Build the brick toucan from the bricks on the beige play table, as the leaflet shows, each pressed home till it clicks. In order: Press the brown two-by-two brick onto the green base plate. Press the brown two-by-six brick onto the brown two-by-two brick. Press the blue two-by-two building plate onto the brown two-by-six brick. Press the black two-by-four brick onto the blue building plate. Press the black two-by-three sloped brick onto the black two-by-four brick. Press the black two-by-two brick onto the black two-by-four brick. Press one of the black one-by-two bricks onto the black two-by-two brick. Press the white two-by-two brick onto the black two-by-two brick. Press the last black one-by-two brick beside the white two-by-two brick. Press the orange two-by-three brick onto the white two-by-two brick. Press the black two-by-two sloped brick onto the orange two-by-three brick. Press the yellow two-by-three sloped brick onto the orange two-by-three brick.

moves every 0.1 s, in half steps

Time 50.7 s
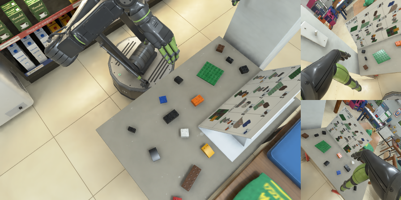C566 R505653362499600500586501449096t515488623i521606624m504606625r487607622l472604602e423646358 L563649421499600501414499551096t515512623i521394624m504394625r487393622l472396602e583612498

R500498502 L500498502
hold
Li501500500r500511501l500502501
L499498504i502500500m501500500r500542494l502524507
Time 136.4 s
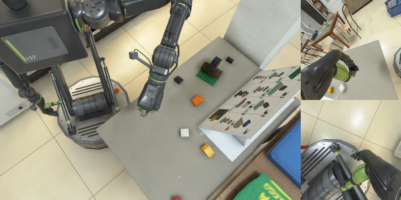C566 R348812373575563521449574457096t515488623i521606624m504606625r487607622l472604602e313697406 L494687324500600500545500589010t515467624i523443626m507441625r490458556l478458551e524635417

L585480561500506500500e468478577
L585486561502506500500e470482563
L587492564502506500500e471482551
L587494564502506500500
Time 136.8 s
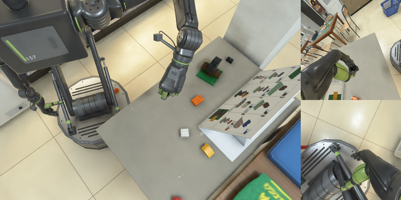C566 R348812373575563521449574457096t515488623i521606624m504606625r487607622l472604602e313697406 L510684337500600500549500587010t515467624i523443626m507441625r490458556l478458551e517631432

L587498564502506500500
L587500564502506500500
L587500564502506498500
L585500561500506498500
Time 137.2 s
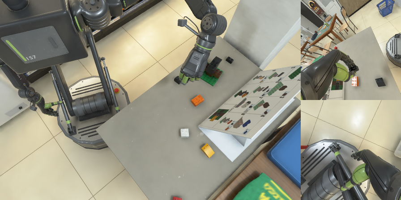C566 R348812373575563521449574457096t515488623i521606624m504606625r487607622l472604602e313697406 L532683353499600500553500585010t515467624i523443626m507441625r490458556l478458551e514630437

L585500563500506498500
L587500564502506498500
L587502564502506500500
L585504561502506500500
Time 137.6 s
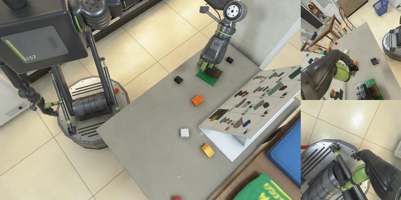C566 R348812373575563521449574457096t515488623i521606624m504606625r487607622l472604602e313697406 L551684368499600500557501582010t515467624i523443626m507441625r490458556l478458551e514631436

L574506554502506498500
L561508544
L543514530502502498500
L526518515502502498500
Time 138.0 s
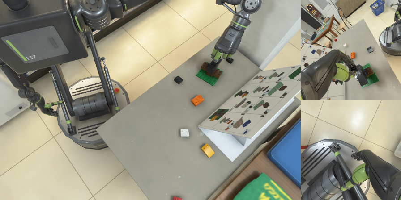C566 R348812373575563521449574457096t515488623i521606624m504606625r487607622l472604602e313697406 L565686378499600500559501581010t515467624i523443626m507441625r490458556l478458551e518633430

L511512505502502498500
hold
hold
hold
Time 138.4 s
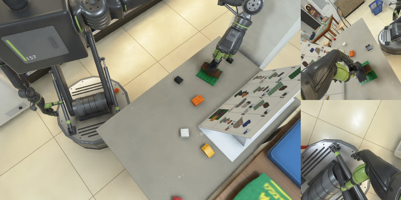C566 R348812373575563521449574457096t515488623i521606624m504606625r487607622l472604602e313697406 L567688379499600501560500580010t515467624i523443626m507441625r490458556l478458551e519633429

hold
hold
L498504498502498500500
L496512499
L498516500
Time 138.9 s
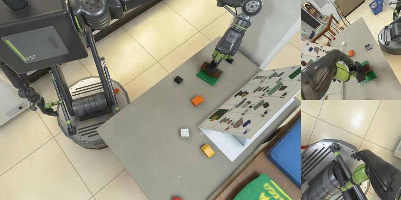C566 R348812373575563521449574457096t515488623i521606624m504606625r487607622l472604602e313697406 L566690379499600501559499581010t515467624i523443626m507441625r490458556l478458551e519633429

L498516498502500498500
L499516496
L499512496500500500500
L499506494
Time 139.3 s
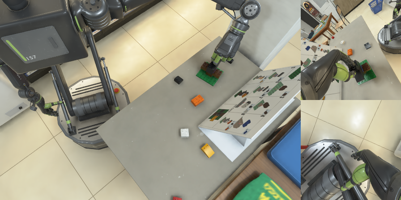C566 R348812373575563521449574457096t515488623i521606624m504606625r487607622l472604602e313697406 L566693379499600502559499581010t515467624i523443626m507441625r490458556l478458551e519634428

L497502490
L499500496
L500502502
L500506502
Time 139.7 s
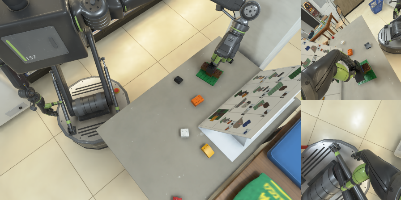C566 R348812373575563521449574457096t515488623i521606624m504606625r487607622l472604602e313697406 L566694379499600502559499581010t515467624i523442626m507441625r490458556l478458551e519634428

L498512498
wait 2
L498504498t502485495i499508497m499507497r500499500
L498500498t501495499i500503499m500502499r500499500
Lt500501500i500499500m500499500r500501500
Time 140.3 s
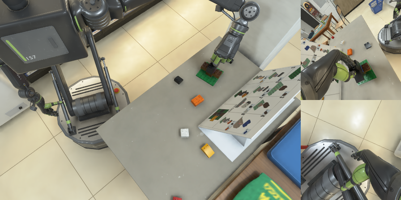C566 R348812373575563521449574457096t515488623i521606624m504606625r487607622l472604602e313697406 L566694379499600502559499581012t515468624i524442626m507441625r490457556l478458551e519634428

Lt500503500i500497500m500497500r500501500
Lt500504500i500495500m500495500
L498494498t500501500m500498500r500501502l500501501
L497472494500498500500t500507500i500491500m500492500r500502503
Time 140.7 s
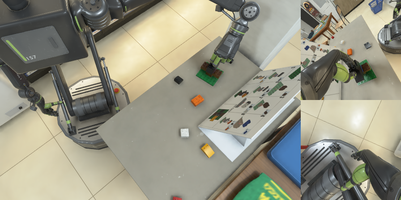C566 R348812373575563521449574457096t515488623i521606624m504606625r487607622l472604602e313697406 L566694379499600502559499581020t515472624i524437626m507437625r490459557l478458551e519634428

L492454483500496500500t500512500i500485500m500486500r500501505l501502505
L476460453500490500500l501501504
L462476420500484500500t500506500i500493500m499493500r500500503l501502504
L454486405500482500500r500500502l501502503
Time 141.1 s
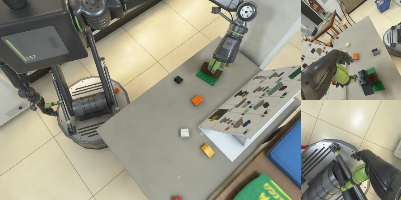C566 R348812373575563521449574457096t515488623i521606624m504606625r487607622l472604602e313697406 L561687367499600502552499586045t515483624i524423626m506424625r490460562l479461556e518633430

L452492403498482500500r500500502
L454494403498482500500r500500502l500500502
L454496403498480500500r500500502
L454496403498480500500r500500502
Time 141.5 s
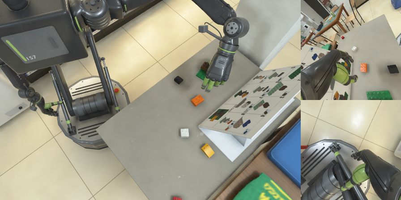C566 R348812373575563521449574457096t515488623i521606624m504606625r487607622l472604602e313697406 L550686346500600501538499592045t515483624i524423626m506423625r490460565l479461559e520633427

L452500403498482500500r500500502l500499501
L454504405498482500500
L454508405498480500500
L454516405500480500500
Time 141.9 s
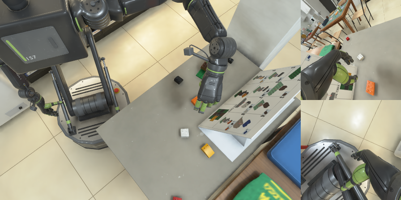C566 R348812373575563521449574457096t515488623i521606624m504606625r487607622l472604602e313697406 L541688325500600501525499597045t515483624i524423626m506423625r490460566l478461559e523635419

L455526408500482500500
L460544416498482500500
L465558427498482500500
L474564448498484500500
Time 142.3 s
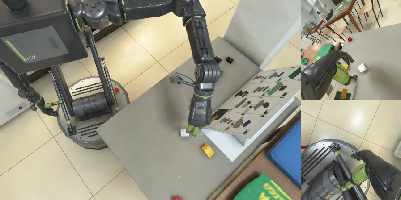C566 R348812373575563521449574457096t515488623i521606624m504606625r487607622l472604602e313697406 L533697309499600500513500599045t515483624i524423626m506423625r490460566l478461559e527641406

L484564470500486498500
L494554487500490498500
L497540494498494500500
L500522498
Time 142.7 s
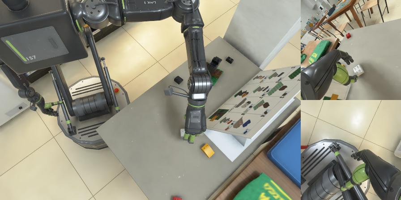C566 R348812373575563521449574457096t515488623i521606624m504606625r487607622l472604602e313697406 L531709305500600500505500600045t515483624i524423626m506423625r490460566l478461559e527644402

hold
hold
hold
L496508499502494500500
L492520501502488500500
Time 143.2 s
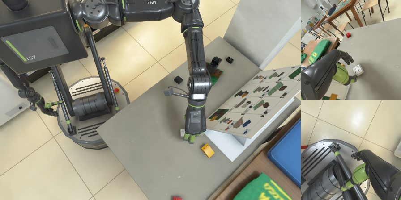C566 R348812373575563521449574457096t515488623i521606624m504606625r487607622l472604602e313697406 L531710305500600500503500600045t515483624i524423626m506423625r490460566l478461559e527644402

L494530501500492500500
L496532499t500495500i500506500m500505500
L498526498
L498518498t500495500i500507500m500505500
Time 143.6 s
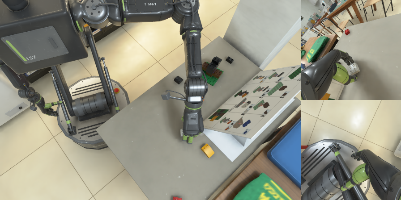C566 R348812373575563521449574457096t515488623i521606624m504606625r487607622l472604602e313697406 L530717306500600500500500600038t515480625i524428626m506427625r490460566l478461559e527646402

L500508498t500495500i500507500m500505500
Lt500496500i500507500m500505500
Lt500496500i500507500m500505500
Lt500501500i499501499m500505500
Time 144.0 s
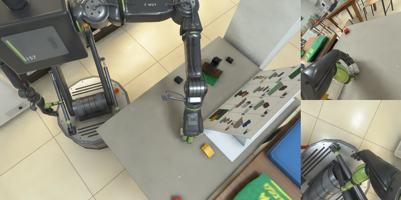C566 R348812373575563521449574457096t515488623i521606624m504606625r487607622l472604602e313697406 L530718306500600500500500600029t515477625i524434626m506432625r490460566l478461559e527646401

Lt501494499i499504499m500501500
L498500498t501484496i499508497m500504498r500500497l501500498
Lt502476494i499511497m500507497
L498498498t502477493i498512496m500509496r500500497l501500497
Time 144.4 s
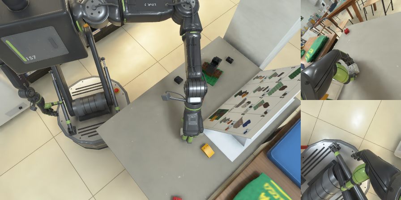C566 R348812373575563521449574457096t515488623i521606624m504606625r487607622l472604602e313697406 L530718306500600500500500600027t515476624i524435626m506433625r490460565l479461558e527646401

L498488498t503477493i498513496r500500497
L498478498r500500497l500500498
L498464498t503478494r500500497l500500498
L498456498r500500497l500500498
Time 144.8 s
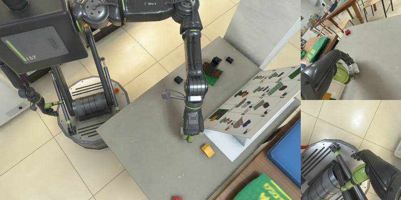C566 R348812373575563521449574457096t515488623i521606624m504606625r487607622l472604602e313697406 L530714306500600500500500600026t514475624i524435626m507433625r490460561l479460555e527645402

L500470498
L500490498r500499497l500499498
hold
hold
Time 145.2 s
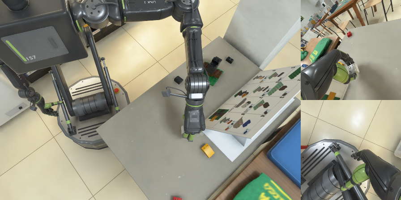C566 R348812373575563521449574457096t515488623i521606624m504606625r487607622l472604602e313697406 L530710306500600500500500600026t515475624i524435626m507434625r490459557l479460553e527644403

L500472502500492500500m499509497r500499499l500499499
L503442508500482500500
L511420526500474500500
L520414545500470500500r499499499l500499499
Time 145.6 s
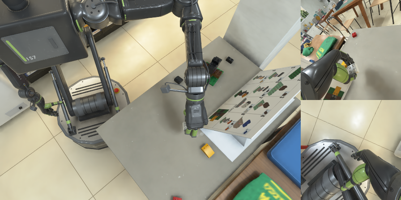C566 R348812373575563521449574457096t515488623i521606624m504606625r487607622l472604602e313697406 L532699309500600499488501599026t515475624i524435626m506434625r490459557l478459552e526640408

L530426564500466500500
L538444578500466500500e478474576
L543462586502468500500
L545476592502466502500
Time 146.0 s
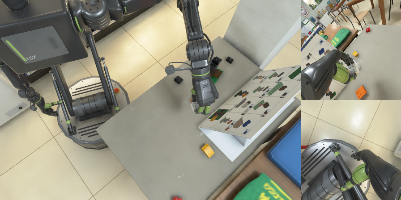C566 R348812373575563521449574457096t515488623i521606624m504606625r487607622l472604602e313697406 L540686325501600499463501593026t515475624i524435626m506434625r490458556l478458551e521634424

L544488594502466500500
L544494594500468500500
L546498595500468500500
L546500597502466500500
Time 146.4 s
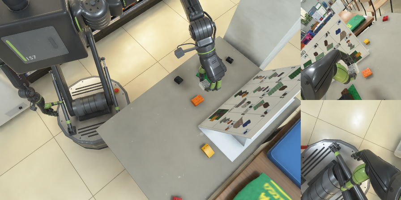C566 R348812373575563521449574457096t515488623i521606624m504606625r487607622l472604602e313697406 L550685347500600499441501580026t515475624i524435626m506434625r490458556l478458551e512628439

L546502597502466500500
L547504593502468500500e458488545
L540506582502472500500e465492534
L534508567500476498500e473494525
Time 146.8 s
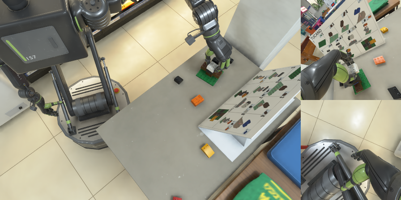C566 R348812373575563521449574457096t515488623i521606624m504606625r487607622l472604602e313697406 L560686368500600500423500564026t515475624i524435626m506434625r490458556l478458551e503625448

L522514545500482498500e482498516
L511518524502488500500
L503512508
hold
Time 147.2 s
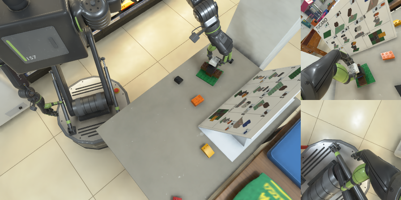C566 R348812373575563521449574457096t515488623i521606624m504606625r487607622l472604602e313697406 L563689375500600500417500556026t515475624i524435626m506434625r490458556l478458551e501624450

L500498498
hold
hold
L497500496
L495504495
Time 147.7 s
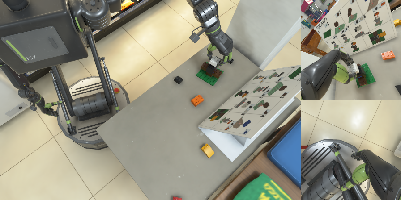C566 R348812373575563521449574457096t515488623i521606624m504606625r487607622l472604602e313697406 L564689375501600501417500556026t515475624i524435626m506434625r490458556l478458551e501624450

L495514495500502500500
L499524496
L500522498
L502516500
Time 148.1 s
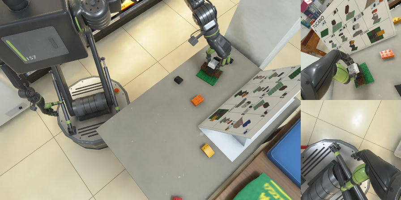C566 R348812373575563521449574457096t515488623i521606624m504606625r487607622l472604602e313697406 L563694375500600501418500557026t515475624i524435626m506434625r490458556l478458551e502625449

L504506501
L506502499
L502502498
L494504499
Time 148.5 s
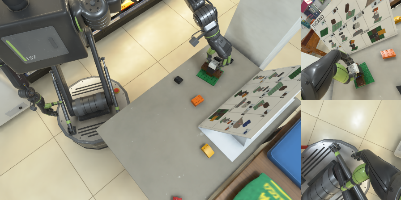C566 R348812373575563521449574457096t515488623i521606624m504606625r487607622l472604602e313697406 L564694375501600500418500557026t515476624i524435626m506434625r490458556l478458551e502625449

L494512501
L496518501t504477493m500510496r500499500
L498518502
hold
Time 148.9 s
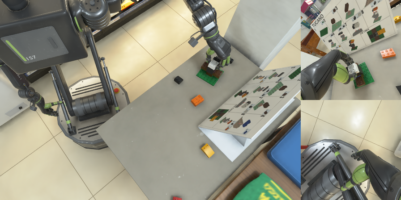C566 R348812373575563521449574457096t515488623i521606624m504606625r487607622l472604602e313697406 L564696375501600500418501557026t515475624i524435625m506434625r490457556l478458551e502625449

hold
L498506500t502488498i499506499m500505499
L498500498t500500501i500501500m500501500
Lt500502500i500498500m500498500
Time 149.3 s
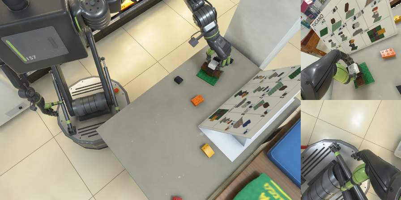C566 R348812373575563521449574457096t515488623i521606624m504606625r487607622l472604602e313697406 L564695375501600500418500557029t515477625i524434626m507433625r490457556l478458551e502625449

L498502498t500503500i500496500m500496500
Lt500508499i500488499m500490500r500501502l500501501
L498492498r500500504l501502505
L498472498500498500500t500503500i499494500m500495500r500501503l500501503
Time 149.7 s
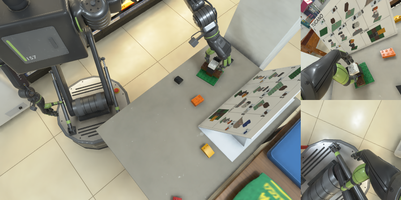C566 R348812373575563521449574457096t515488623i521606624m504606625r487607622l472604602e313697406 L564695375500600500418500557046t515484624i524423625m507424625r490458559l478459554e502625449

L500452500500492500500t500493500i499504500m500504500r500502508l501502507
L507450505502482498500t500493500i499505500
L517458510504470499500t500494500i500505500e500496500
L526470517506466499500t500499500i500501500m499500500
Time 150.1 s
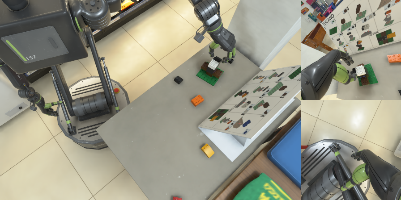C566 R348812373575563521449574457096t515488623i521606624m504606625r487607622l472604602e313697406 L567685377501600502409500542034t515477624i524428625m507428625r490460566l479461560e501623449

L533480522506464497500t501492498i500503499m500503499r500500499l500500499
L537486525506464497500t500497500i500501500m500501500r501500500l501500500
L537490525506464499500t501491498i500505499m500505499r500500498l500500498
L537494525506466501500t500501500i500500501m500500501r500500501l500500501
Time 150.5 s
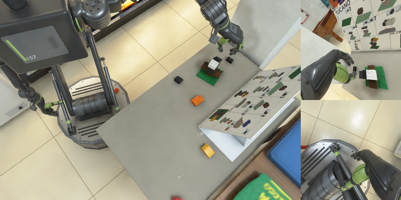C566 R348812373575563521449574457096t515488623i521606624m504606625r487607622l472604602e313697406 L575683383501600507401500516024t516471623i524432625m506431624r490460565l479461558e505622446

L537498527506466499500t500494499i500503500m500504500r500500499l500500499
L537504527506464499500t499506502i500499501m500499501r500500501l500500501
L537510525506464499500i500499500r500500501
L533516522506466501500
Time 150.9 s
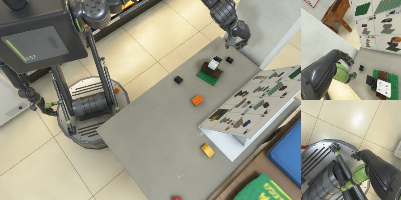C566 R348812373575563521449574457096t515488623i521606624m504606625r487607622l472604602e313697406 L583685390499599511401500489029t515475625i524431625m506431625r490460566l478461559e509623441

L532524520506466501500t500502500
L526530517508464501500
L521536513508464501500
L517540510506466501500
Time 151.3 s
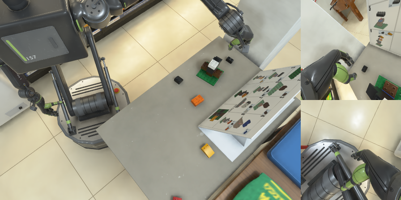C566 R348812373575563521449574457096t515488623i521606624m504606625r487607622l472604602e313697406 L589692394494599515407500463031t515476624i524430625m506431625r490460566l478461559e515626433

L513542508506466503500
L509544505506464503500
L508544501506464503500
L506540499504470502500
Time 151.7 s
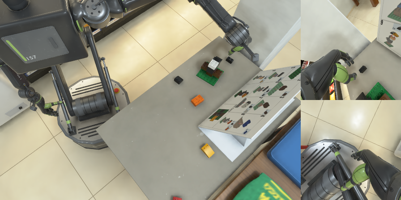C566 R348812373575563521449574457096t515488623i521606624m504606625r487607622l472604602e313697406 L591702395487598516420499439031t515476624i524430625m506431625r490460566l478461559e521631424

L502534498504476502500
L500528500504482501500
L500522498502488500500
L498512498
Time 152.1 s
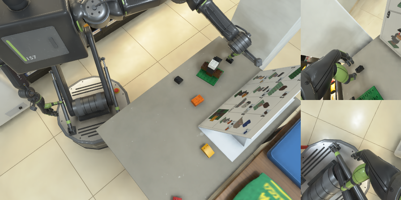C566 R348812373575563521449574457096t515488623i521606624m504606625r487607622l472604602e313697406 L591709396484598515428500430031t515476624i524430625m506431625r490460566l478461559e524636418

hold
hold
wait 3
L500496498
hold
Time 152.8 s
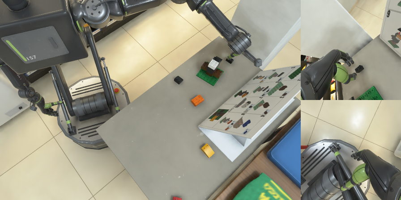C566 R348812373575563521449574457096t515488623i521606624m504606625r487607622l472604602e313697406 L591709396485598516428500430031t515476624i524430625m506431625r490460566l478461559e524636417

hold
hold
L501508496500494500500
L502520496500492500500
L502528498500494500500
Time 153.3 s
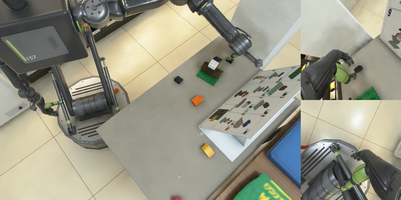C566 R348812373575563521449574457096t515488623i521606624m504606625r487607622l472604602e313697406 L591711395484598515431500428031t515476624i524430625m506431625r490460566l478461559e524637416

L500530498t500495500i500505500m500505500
L498524498
L498516498t500495500i500505500m500505500
L498506498t500495500i500505500m500505500
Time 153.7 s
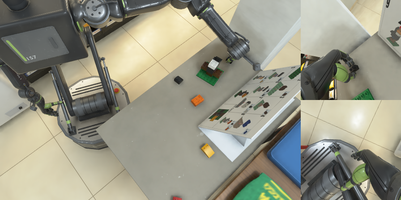C566 R348812373575563521449574457096t515488623i521606624m504606625r487607622l472604602e313697406 L591717395484598514431499427021t515471624i524435625m506435625r490460566l478461559e525639413

L498500498t500496500i500505500m500505500
Lt500496500i500505500m500506500
Lt500495500i500505500m500506500
Lt500497499i500501499m500502499
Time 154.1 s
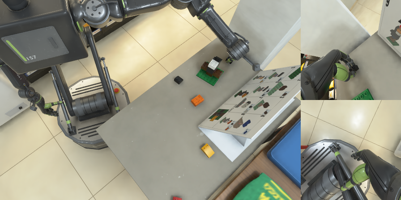C566 R348812373575563521449574457096t515488623i521606624m504606625r487607622l472604602e313697406 L591717395484598515431499427013t515468625i524440626m506440626r490460566l478461559e525639413

Lt501489496i499504498m500504497r500500498l501500498
Lt502481493i498507497m499507495r500500497
Lt502480493i498509497m499509496r500500497l501500497
Lr500500497
